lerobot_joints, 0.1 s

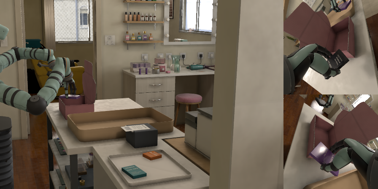R joints 62 56 -21 112 115 -105 38, 497 -160 143, -1 0 -100, 59 80 0, 44, tips 12 8 105, 17 65 105, 3 65 105. L joints 93 83 -69 118 114 -63 28, 489 176 145, 1 0 -100, -67 74 0, 40, tips 12 -12 104, 17 -64 106, 3 -64 105. Torso joints 199. Base. Camera 180 -2214 567, 33 92 -20, 94 -33 1
{"right_j1.pos": 62.3, "right_j2.pos": 56.1, "right_j3.pos": -21.2, "right_j4.pos": 112.4, "right_j5.pos": 114.6, "right_j6.pos": -104.8, "right_j7.pos": 37.6, "right_grip.pos": 55, "right_thumb_x.pos": 12.0, "right_thumb_y.pos": 8.4, "right_thumb_z.pos": 104.5, "right_index_x.pos": 17.3, "right_index_y.pos": 64.8, "right_index_z.pos": 105.5, "right_middle_x.pos": 3.3, "right_middle_y.pos": 65.5, "right_middle_z.pos": 105.1, "left_j1.pos": 93.2, "left_j2.pos": 83.0, "left_j3.pos": -69.1, "left_j4.pos": 118.3, "left_j5.pos": 113.9, "left_j6.pos": -62.7, "left_j7.pos": 28.5, "left_grip.pos": 49, "left_thumb_x.pos": 12.4, "left_thumb_y.pos": -11.6, "left_thumb_z.pos": 104.3, "left_index_x.pos": 17.5, "left_index_y.pos": -63.6, "left_index_z.pos": 105.5, "left_middle_x.pos": 2.9, "left_middle_y.pos": -64.0, "left_middle_z.pos": 104.7, "t1.pos": 199.3, "forward.pos": 0.0, "left.pos": 0.0, "turn_left.pos": 0.0}

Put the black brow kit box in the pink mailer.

{"right_j1.pos": 65.0, "right_j2.pos": 50.2, "right_j3.pos": -23.2, "right_j4.pos": 106.5, "right_j5.pos": 116.4, "right_j6.pos": -105.6, "right_j7.pos": 28.2, "right_grip.pos": 36, "right_thumb_x.pos": 13.6, "right_thumb_y.pos": 29.5, "right_thumb_z.pos": 101.5, "right_index_x.pos": 16.9, "right_index_y.pos": 51.9, "right_index_z.pos": 103.3, "right_middle_x.pos": 3.7, "right_middle_y.pos": 58.8, "right_middle_z.pos": 104.0, "left_j1.pos": 93.2, "left_j2.pos": 83.0, "left_j3.pos": -69.1, "left_j4.pos": 118.3, "left_j5.pos": 113.9, "left_j6.pos": -62.7, "left_j7.pos": 28.4, "left_grip.pos": 31, "left_thumb_x.pos": 13.6, "left_thumb_y.pos": -31.8, "left_thumb_z.pos": 100.8, "left_index_x.pos": 16.8, "left_index_y.pos": -50.1, "left_index_z.pos": 102.5, "left_middle_x.pos": 3.2, "left_middle_y.pos": -56.4, "left_middle_z.pos": 102.4, "t1.pos": 199.2, "forward.pos": 0.0, "left.pos": 0.0, "turn_left.pos": 0.0}
